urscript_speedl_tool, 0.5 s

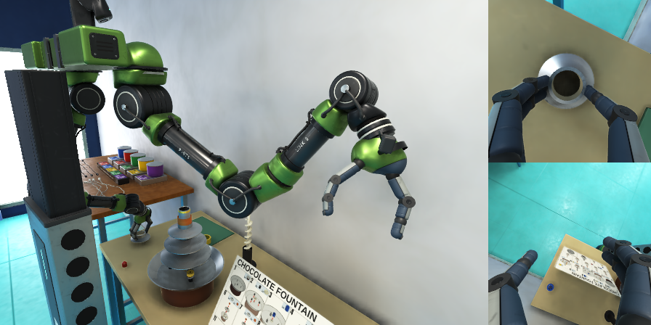R 207 217 421, -31 85 -42, -93 -19 32, 97, tips 0 -58 146, 12 56 147, -12 56 147. L -520 756 1258, -20 96 18, 52 -5 85, 50, tips 0 29 148, 12 -36 148, -12 -42 147. Base. Camera 810, 1 28 96, 100 -2 0

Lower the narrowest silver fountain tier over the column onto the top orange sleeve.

speedl(in_tool([0.001, 0.000, 0.000, 0.00, 0.00, 0.00]), a=5) # right
rq_move(59) # right
set_thumb([0.000, 0.000, 0.000]) # right
set_index([0.000, 0.000, 0.000]) # right
set_middle([0.000, 0.000, 0.000]) # right
speedl(in_tool([-0.063, -0.012, -0.194, -0.08, 0.02, 0.30]), a=5) # left
rq_move(183) # left
set_thumb([0.000, 0.000, 0.000]) # left
set_index([0.000, 0.000, 0.000]) # left
set_middle([0.000, 0.000, 0.000]) # left
set_base([0.000, 0.000, 0.000])
